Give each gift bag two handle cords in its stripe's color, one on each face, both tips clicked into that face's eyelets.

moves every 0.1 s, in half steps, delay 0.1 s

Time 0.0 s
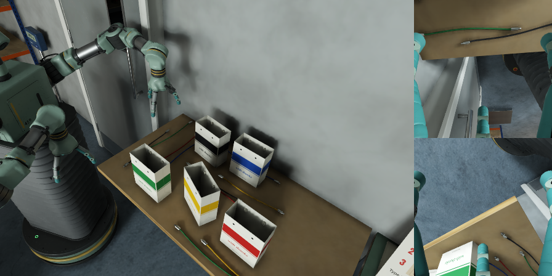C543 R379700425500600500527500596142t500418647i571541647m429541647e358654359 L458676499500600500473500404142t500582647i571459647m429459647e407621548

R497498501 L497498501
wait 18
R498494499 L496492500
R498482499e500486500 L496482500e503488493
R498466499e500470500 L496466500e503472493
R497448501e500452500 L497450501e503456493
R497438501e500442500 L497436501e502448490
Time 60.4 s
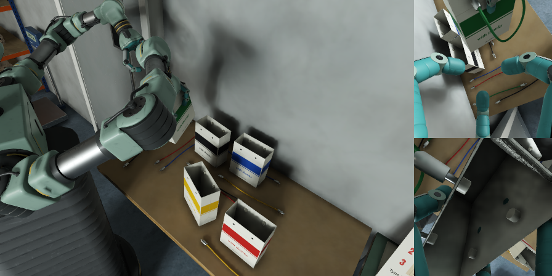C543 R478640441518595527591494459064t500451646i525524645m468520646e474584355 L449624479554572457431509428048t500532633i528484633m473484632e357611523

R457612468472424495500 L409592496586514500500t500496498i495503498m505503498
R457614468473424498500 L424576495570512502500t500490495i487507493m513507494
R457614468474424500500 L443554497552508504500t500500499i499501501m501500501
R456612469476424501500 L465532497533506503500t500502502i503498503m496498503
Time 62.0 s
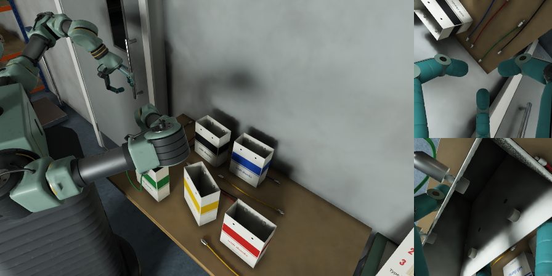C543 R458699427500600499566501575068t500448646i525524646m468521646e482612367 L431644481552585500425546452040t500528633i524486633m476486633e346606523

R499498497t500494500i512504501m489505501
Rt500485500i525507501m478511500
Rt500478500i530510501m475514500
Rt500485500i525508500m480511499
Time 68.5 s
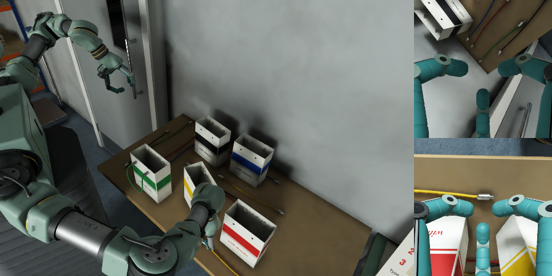C543 R511719362500600500465500594026t500479632i518510632m482510633e480635304 L431644480552585500425546452040t500528633i524486633m476486633e346606523

hold
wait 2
R497496503
hold
hold
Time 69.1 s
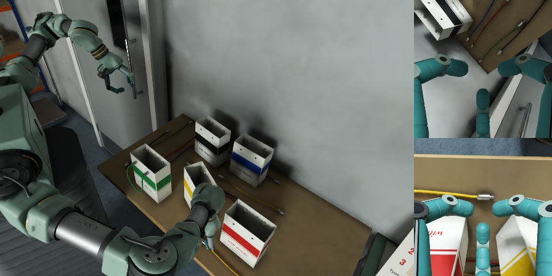C543 R510719363500600500465500594026t500479632i518510632m482510633e480635304 L431644480552585500425546452040t500528633i524486633m476486633e346606523

hold
R498506499
R498518499
R498538499
R500554500
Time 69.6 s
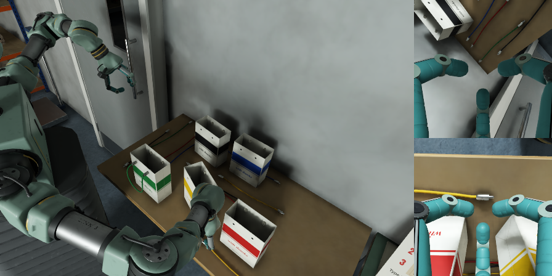C543 R510720363500600500465500594026t500479632i518510632m482510633e480635304 L431644480552585500425546452040t500528633i524486633m476486633e346606523

R500560500
R500558500t500504500i497498500m504498500
R497544501t500505500i496498500
R497530501t500505500i496498500m504498500
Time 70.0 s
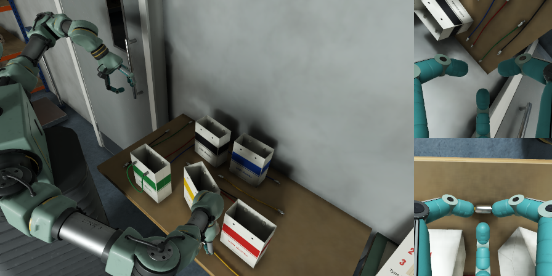C543 R511730363500600500465500594024t500480632i518510632m483510633e480641307 L431644480552585500425546452040t500528633i524486633m476486633e346606523

R498514499t500504500i496498500m504497500
Rt500504500i496498500m504497500
Rt500499500i499500500m501500500
Rt500501499i497498498m503498498
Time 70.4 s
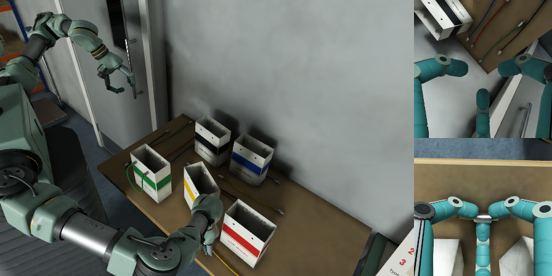C543 R511734363500600500465500594015t500485633i514508633m487508633e480643308 L431644480552585500425546452040t500528633i524486633m476486633e346606523

Rt500503497i495497496m506497496
Rt500505497i493496495m507496495
hold
Rt500503498
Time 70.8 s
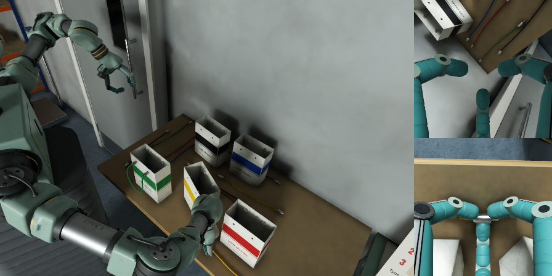C543 R511734363500600500465500594013t500486632i513507632m487507632e480643308 L431644480552585500425546452040t500528633i524486633m476486633e346606523

R496492499t500504498m507496496
R498482499t500502499i497500499m505497497
R498458499
R497430501t500502499i496501499m505496497
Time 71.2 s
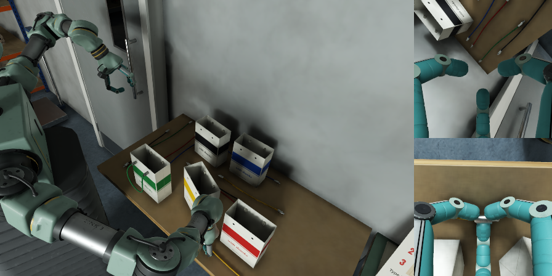C543 R511733363500600500465500594011t500487631i512504630m487508632e480643307 L431644480552585500425546452040t500528633i524486633m476486633e346606523

R497400501
R497376501e501436487
R498364499
R498360499
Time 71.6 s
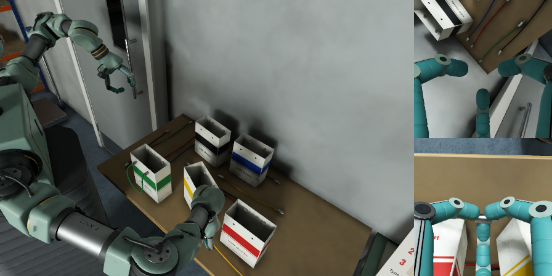C543 R511719363500600500465500594011t500487632i511504631m487508632e480635304 L431644480552585500425546452040t500528633i524486633m476486633e346606523

R502360494t500503498i495500498m507495496
R510362491t500504498i494499498m508495496
R521372480i494499497m508495495
R536382469t500504498
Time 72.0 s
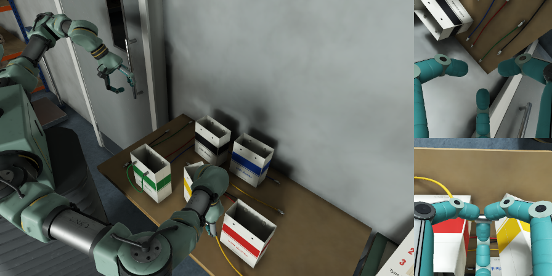C543 R512695362500600500465500594011t500487632i511504631m487508633e478624301 L431644480552585500425546452040t500528633i524486633m476486633e346606523

R554402451t500503498i496500498m506496496
R570420440t500503499
R574432435501500498500
R567432441500500496500
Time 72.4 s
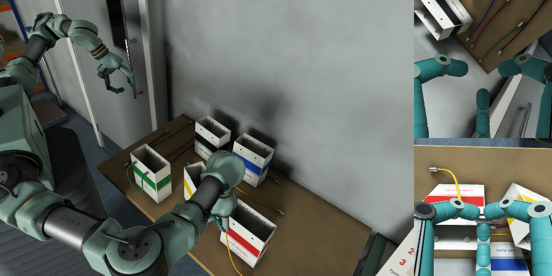C543 R520677355500600500465500594010t500487632i511503631m487508633e476616299 L431644480552585500425546452040t500528633i524486633m476486633e346606523

R548420457499500491500
R526404474499500487500e490452503
R507388494500500483500
R493380508502500484500
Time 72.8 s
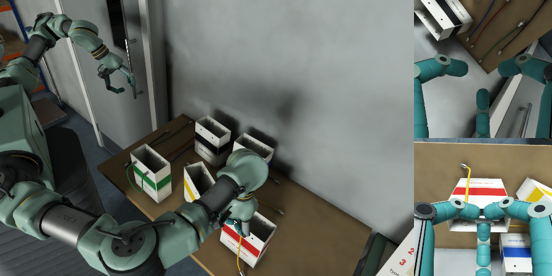C543 R530665347504600500465501594010t500487632i511503631m487508633e475610299 L431644480552585500425546452040t500528633i524486633m476486633e346606523

R483378521503500486500
R477376532505498487500
R469376544506498490500
R463376554508498490500
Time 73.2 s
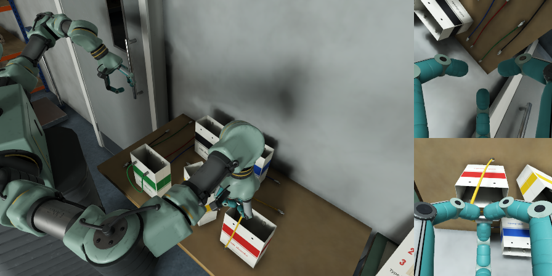C543 R529644349513599502465502594010t500487632i511503631m487508633e472600299 L431644480552585500425546452040t500528633i524486633m476486633e346606523

R455376568509496493500
R449376579511496494500
R440376590514494497500
R434380601515494500500
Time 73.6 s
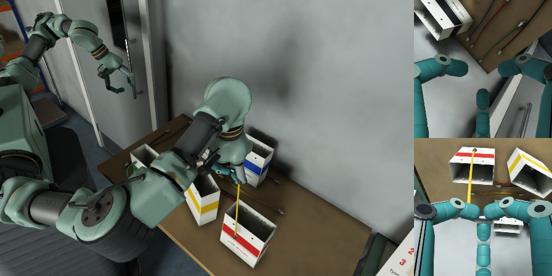C543 R522623360518598508463499593010t500487632i511503631m487508633e470590304 L431644480552585500425546452040t500528633i524486633m476486633e346606523

R428392609516494502500
R425410616517492505500
R424438620518492509500
R426462621518492514500
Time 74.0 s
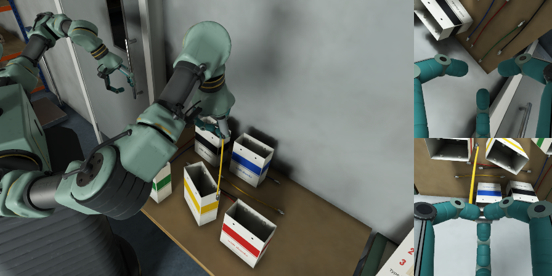C543 R511604379517597518460490591010t500487632i511503631m487508633e468580315 L431644480552585500425546452040t500528633i524486633m476486633e346606523

R426482619517492516500t500503498m507495496
R426492619519490518500
R424496618519490518500
R424498618519490518500i495500498
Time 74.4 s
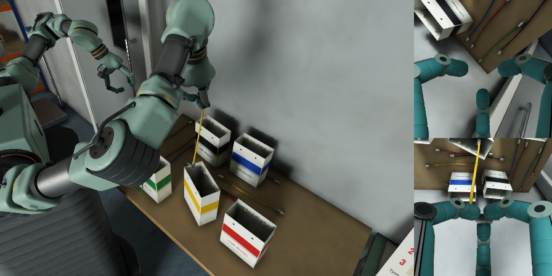C543 R498599401507596528457478587010t500487632i511503631m487508633e470578328 L431644480552585500425546452040t500528633i524486633m476486633e346606523

R424498618519492516500i496500498 L500498494502500501500
R425500616521492517500 L506502490502502501500
R426500615521492517500e511518575 L522508477504506500500
R431500608519492516500i495500498e508518577 L539516462506510500500
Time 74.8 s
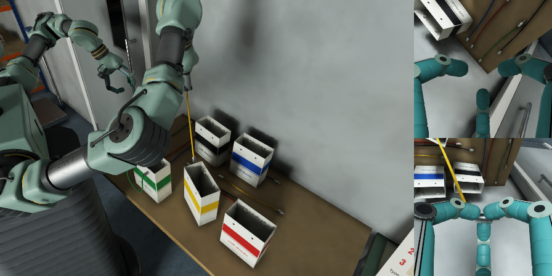C543 R485599422496592538455464582010t500487632i511503631m487508633e473581340 L431644480552586501425546452040t500528633i524486633m476486633e347606523

R436498599517492516500i496500498 L557524445511514500500
R443498589516494513500i495500498 L568530433514516502500
R452500576514494512500i496500498 L576534425514518502500
R457500565511494509500 L579534422514520502500
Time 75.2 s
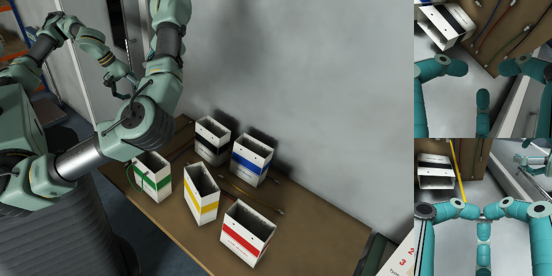C543 R473599441485587547456452576010t500487632i511503631m487508633e474584353 L439648473551586501422548460040t500528633i524486633m476486633e360604521

R464498552510496508500 L579536422514520502500
R470496542509498506500 L576534425514518502500
R477498530507498505500 L565530434513516501500
R484498519 L554524446511514500500
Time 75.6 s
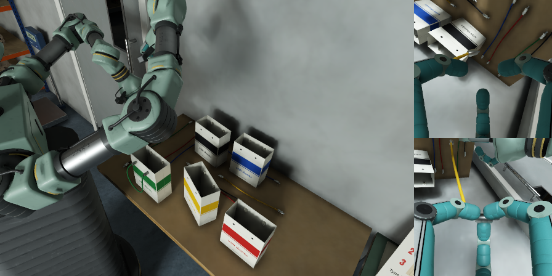C543 R467599452480583552457445571010t500487632i511503631m487508633e474586361 L453655460550586503417549474040t500528633i524486633m476486633e381602513

R489498511504498501500 L536514463
L520508478504506500500
L506502490
hold
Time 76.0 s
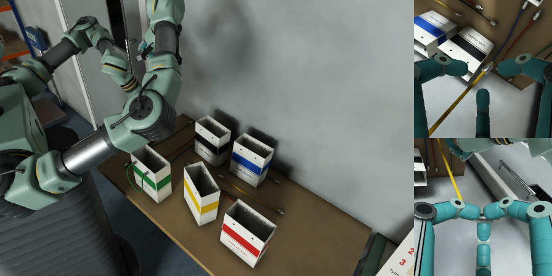C543 R465599455478582553457443570010t500487632i511503631m487508633e474587363 L461658452550586504415550481040t500528633i524486633m476486633e391602507

hold
R497498497
hold
L498496499
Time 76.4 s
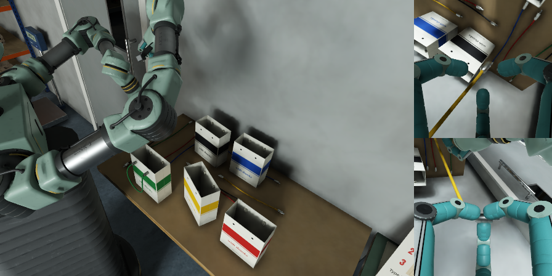C543 R465599455478582554456443569010t500487632i511503631m487508633e474587363 L462659452550586504415550482040t500528633i524486633m476486633e392602507

L497496501
hold
hold
hold
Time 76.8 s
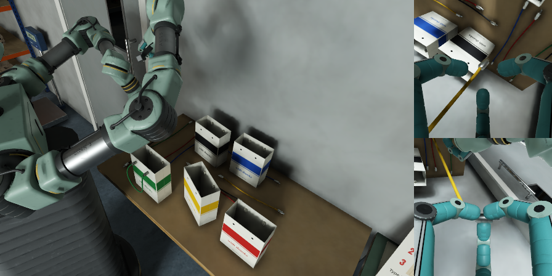C543 R465599455478582554456443569010t500487632i511503631m487508633e474587363 L462658452550586504415550482040t500528633i524486633m476486633e392602507

hold
hold
hold
hold
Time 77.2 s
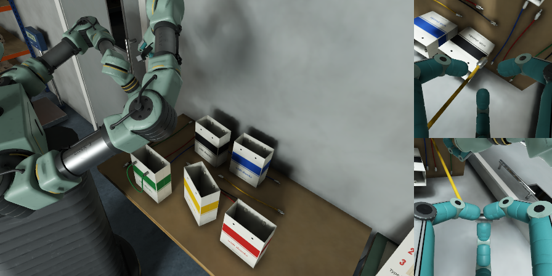C543 R465599455478582554456443569010t500487632i511503631m487508633e474587363 L462658452550586504415550482040t500528633i524486633m476486633e392602507

hold
hold
hold
hold
